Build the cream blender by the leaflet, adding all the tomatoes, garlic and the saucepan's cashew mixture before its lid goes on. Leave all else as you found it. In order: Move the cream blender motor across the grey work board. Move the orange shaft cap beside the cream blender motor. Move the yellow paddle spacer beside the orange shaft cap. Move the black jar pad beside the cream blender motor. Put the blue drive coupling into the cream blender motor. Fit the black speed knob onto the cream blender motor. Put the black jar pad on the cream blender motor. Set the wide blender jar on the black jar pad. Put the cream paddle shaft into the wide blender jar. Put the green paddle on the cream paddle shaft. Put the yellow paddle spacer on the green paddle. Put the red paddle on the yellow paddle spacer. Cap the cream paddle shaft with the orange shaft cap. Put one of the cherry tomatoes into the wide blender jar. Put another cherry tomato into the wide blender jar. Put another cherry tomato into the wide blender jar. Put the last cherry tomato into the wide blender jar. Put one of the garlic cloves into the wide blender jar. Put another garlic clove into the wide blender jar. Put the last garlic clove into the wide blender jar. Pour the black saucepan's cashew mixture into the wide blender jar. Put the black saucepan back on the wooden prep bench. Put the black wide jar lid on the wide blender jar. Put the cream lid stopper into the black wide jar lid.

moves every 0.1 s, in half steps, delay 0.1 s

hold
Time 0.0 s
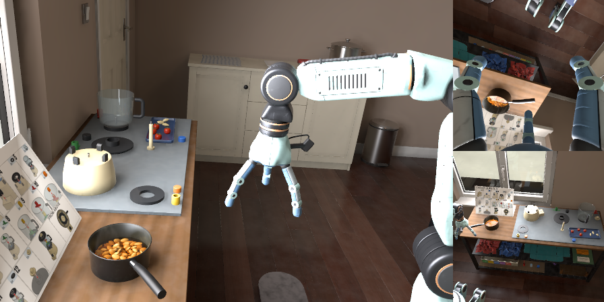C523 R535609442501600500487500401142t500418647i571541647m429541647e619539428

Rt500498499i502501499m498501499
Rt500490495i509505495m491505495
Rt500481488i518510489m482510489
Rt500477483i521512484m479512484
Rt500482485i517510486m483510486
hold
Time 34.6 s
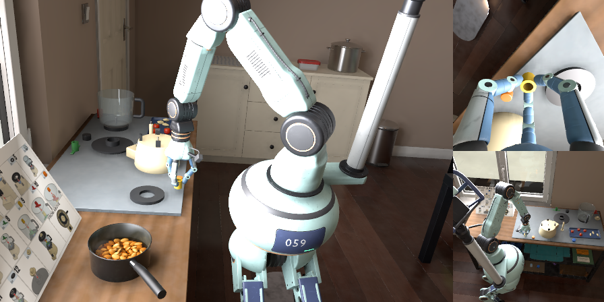C523 R477661552500600500405500469021t500481646i516509645m484509646e505521525

R500520511
R500516503
R500510500
hold
Ri490492495
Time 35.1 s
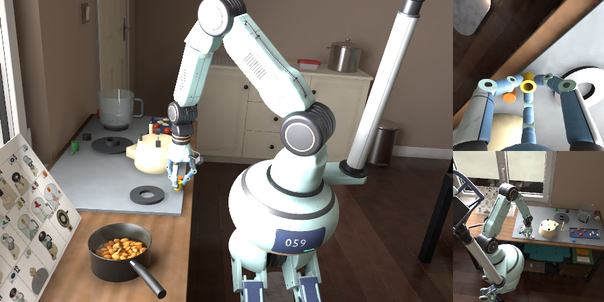C523 R477666556499600500406499466021t500481646i516509645m484509646e503525529

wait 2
Rt500505498i495496497m506497497
Rt500501500i499500500m500499500
Rt500498500i502501500m498501500
Rt500496500i503502500m496502500
Rt500492500i506504500m493504500
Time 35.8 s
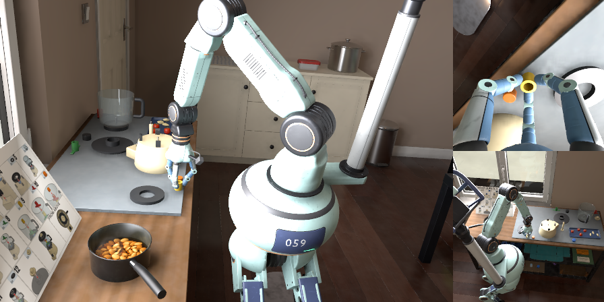C523 R477666556499600500406499466024t500480646i517510646m483510646e503525529

Rt500492500i507504500m493504500
Rt500495501i505503501
hold
hold
Rm500500501
hold
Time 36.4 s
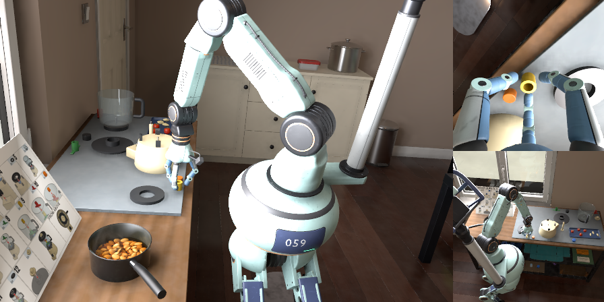C523 R477666556499600500406499466041t500472647i525514647m475514646e503525529

hold
R500484500t500488500i510506500m490506500
R497468497t500476500i521512500m479512500
R484462488t500467500i529517500m470517500
R467464477500498500500t500462499i533519499m467519499
R445476462i524514499m476514499
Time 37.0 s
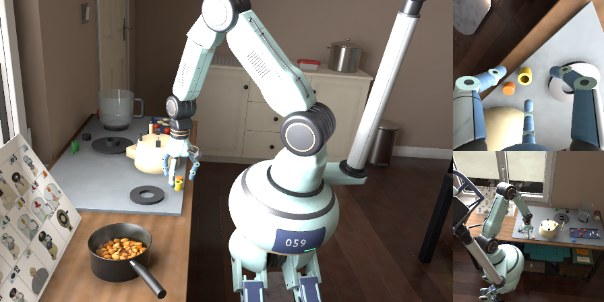C523 R475659554499600500406499466093t500444648i547527648m453527648e506521526

R427490452t500485499
R422502449
R433508454
R452508466t500501500
R468504479
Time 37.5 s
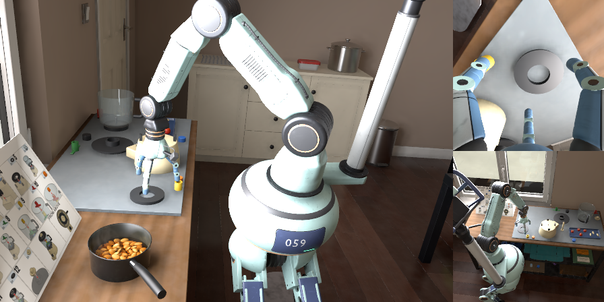C523 R457658542500600501406500465136t500423647i565538647m434538647e500524516

R483502489
hold
hold
hold
hold
hold
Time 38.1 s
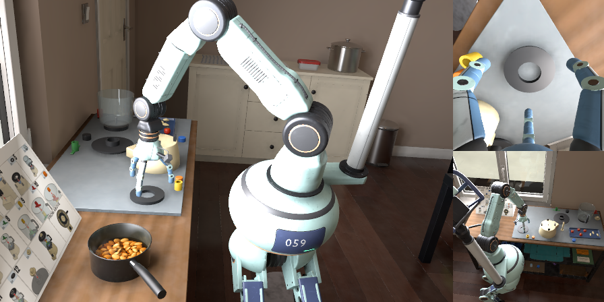C523 R454659540499600500406500465135t500424647i565538647m434538647e498525514

hold
R501512499499498499500
R500526497
R499536499
R499538499t500506500i495497500m505497500
R499534499500498500500t500512500i490494500m510494500
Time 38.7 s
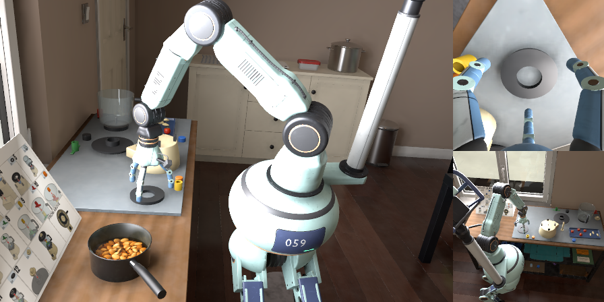C523 R454664540500600500407500464135t500424647i565538647m435538647e495529515

R501528499t500511500i490494500m510494500
R500514500500500500500t500508500i490494500m509495500
Rt500505500i496497500m504498500
Rt500505500i496497500m504498500
Rt500500501i498499500m502499500
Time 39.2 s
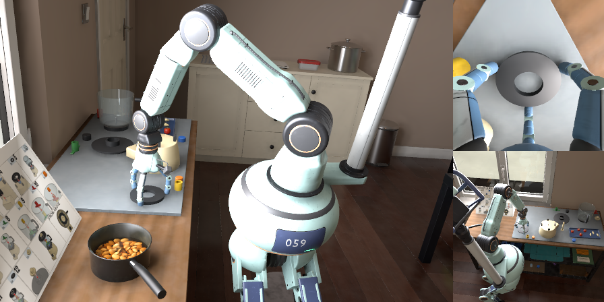C523 R454669540500600500407500463111t500436647i554531646m445532647e492532516

Ri492496501m507496501
Rt500502501i488493501m512493501
Rt500505501i486492501m513492501
R500490500i487493500m513494500
R501474501500502500500t500509500i485493500m514493500
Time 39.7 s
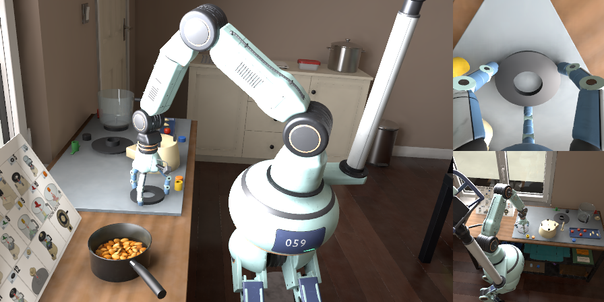C523 R454668540500600500407500463107t500437647i552529647m447529647e492532516

R500452503500508500500
R502434507500512500500
R502424515500514500500
R504418525500516500500
R504420539500518500500
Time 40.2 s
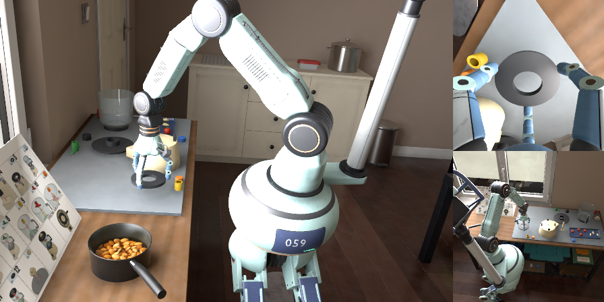C523 R454655541500600500404500471106t500437647i552529647m447529647e500524515

R505426551499520499500i486492500
R505436562499520499500
R508446570500518500500
R508456576500516500500
R509464582501516499500
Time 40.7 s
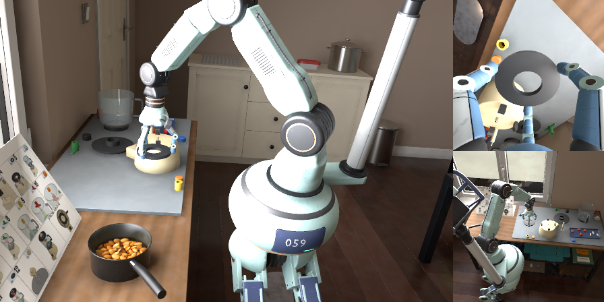C523 R456635558500600499401500489106t500437647i552529647m447529647e509516520

R509474587501516499500
R509480587500516500500
R510484589500514500500
R510488589501514501500
R512490587503514500500
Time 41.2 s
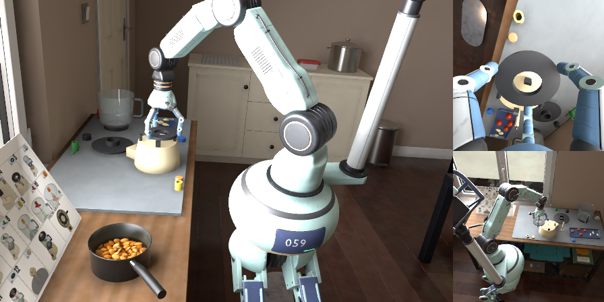C523 R458629581500600499400500504106t500437647i552529647m447529647e512518532

R510488589501514499500
R509488590500514500500
R510492589500514500500
R510498589501516501500
R510504589501518501500
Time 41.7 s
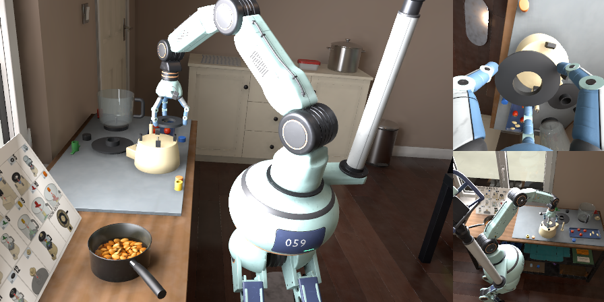C523 R461626603500600499401501516106t500437647i552529647m447529647e513525547

R509514587500518500500
R509524585501518499500
R510540577503520500500i487492499m514493500
R510554569501522501500
R506568555500522500500
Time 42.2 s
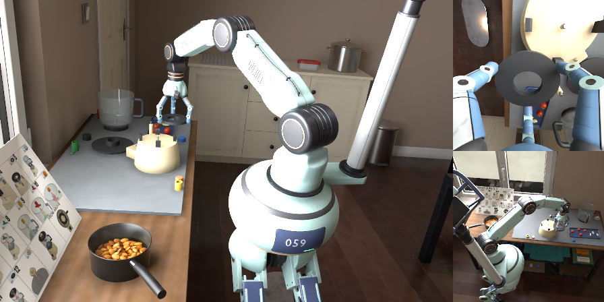C523 R463633628500600499406501535106t500437647i552528647m447529647e513540562

R503578541500520500500
R501584528501518501500
R502586518501518501500
R502584510501516501500
R502578504501512501500
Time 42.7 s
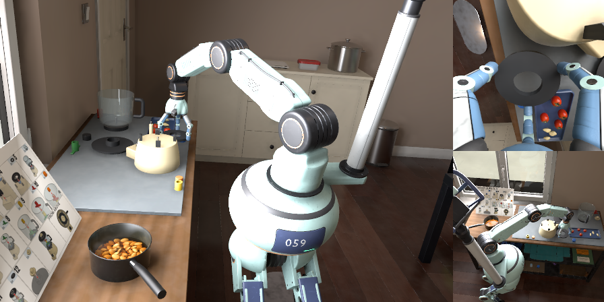C523 R464652637500600499413501550106t500437647i553528646m447529647e511558572

R500560500503510500500
R500544500
R500530500500504500500
R500520500m513492500
R500510500
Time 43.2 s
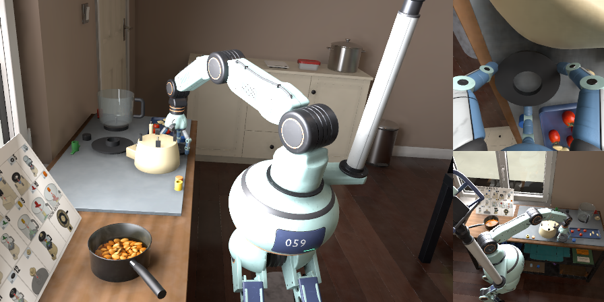C523 R464668637500600500418500557106t500437647i553528646m447529647e510567574

hold
hold
R500500500500500500500
hold
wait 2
Rt500505500i492495500m508496500
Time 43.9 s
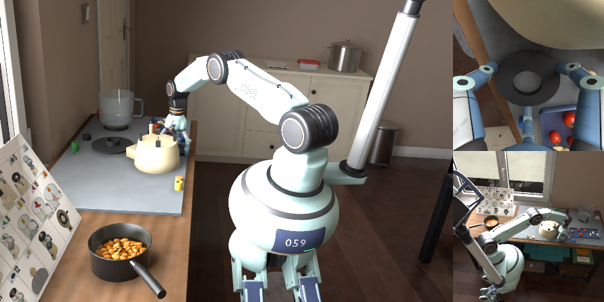C523 R464668637500600500418500557107t500436647i553528646m447529647e510568574

Rt500501500i499499500m501499500
Rt500498500i501501500m498501500
Rt500497500i503502500m497502500
Rt500493500i508505500m494504500
Ri508506500m493506500
Rt500496500i505505500m496504500
Rt500499500i501502500
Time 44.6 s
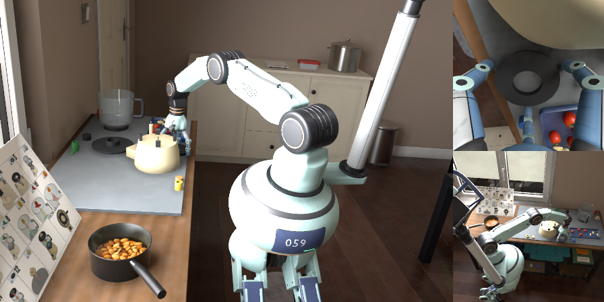C523 R464668637500600500418500557123t500429647i561533646m440534647e510568574

Rt500502500i499501500
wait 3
R500484500
R500462500500498500500t500505500i494497500m505498500
R501434499500490500500t500511500i489494500m510495500
R500412497500484500500t500511500i489494500m510494500
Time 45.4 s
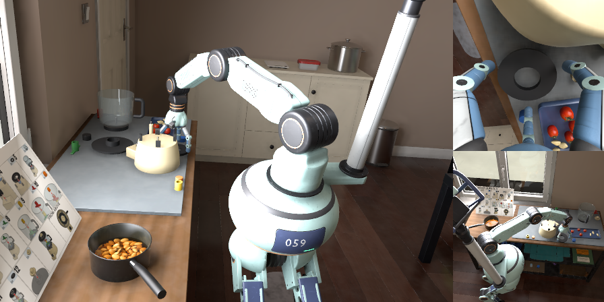C523 R464663637500600500417500556118t500433647i558534646m442533647e510565574

R500398494499478499500t500508500i489493500m510494500
R497390489499472499500t500505500i489493500m510494500
R496390477500470500500t500504500i489493500m510494500
R496396463500468500500t500505500i489494500m510494500
R494402448499466499500t500507500i491495500m510494500
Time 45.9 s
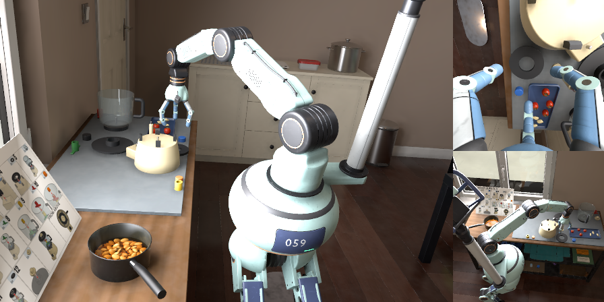C523 R464635634500600500406500535085t500445647i541523646m457524647e513549568

R493414434499466499500t500509500i496498500m504498500
R491426421500468500500t500510500i496498500m505498500
R490436408500468500500t500511500m504498500
R489450400499470499500t500502499i494497499m506496499
R489462397499472499500t500504500i499499500m502499500
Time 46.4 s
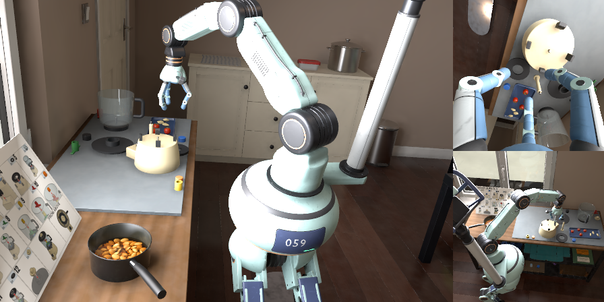C523 R462615615500600500400500507066t500457647i534520646m465520647e516527552

R488470393499472499500t500503499i497498499m503498499
R487476390499472499500t500508499i494496499m507496499
R487478390499474499500t500501500i499500500m501499500
R487478390499474499500t500500501i503502501m497502501
R487478390497474500500
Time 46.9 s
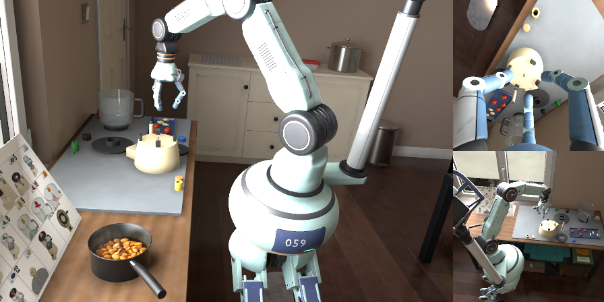C523 R459607584500600500402501479053t500463646i529517646m471517646e519513532

R487478390497474500500
R489478391500474500500
R487478390500474500500
R487478390499474499500
R489480391499474499500
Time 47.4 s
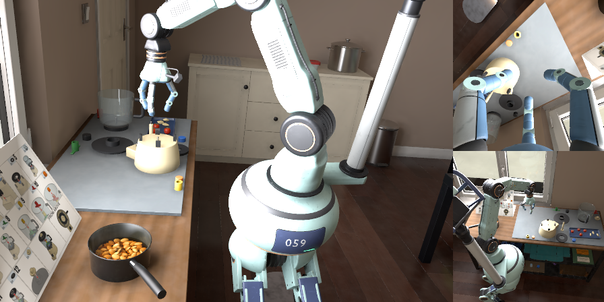C523 R456601554500600501410501456060t500462647i533519647m467519647e524506513

R489478391497474500500
R487478390497474500500
R487478390499472499500
R489478391499474499500
R489480397499476501500
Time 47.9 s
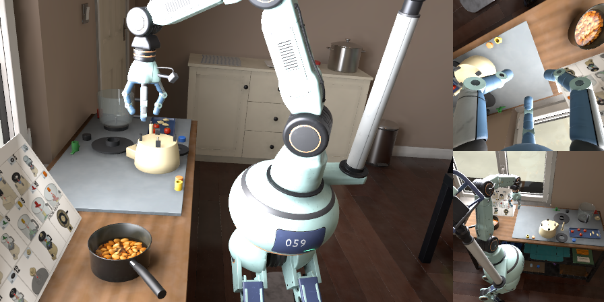C523 R453595524501600501424501435060t500462647i533519647m467519647e529503499

R490482408499478501500
R493486431499482499500
R496490455499488499500
R498496479
hold
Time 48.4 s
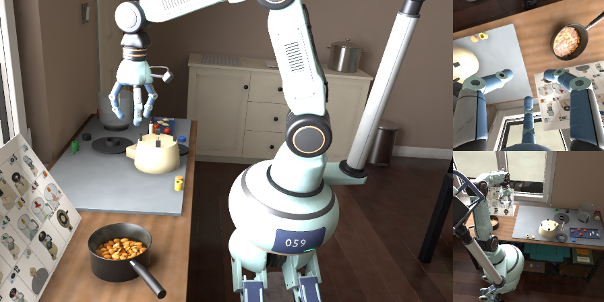C523 R451591505501600501436501424060t500462647i533519647m467519647e532502491

R500500500
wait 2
B503503501
B508509502
B513515504
B518521505
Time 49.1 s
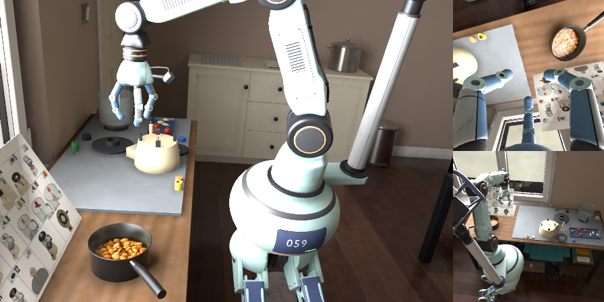C523 R452591504501600500436501423060t500462647i533519647m467519647e534502490

B522526506
B526530507
B528533508
B530535508
B530535509
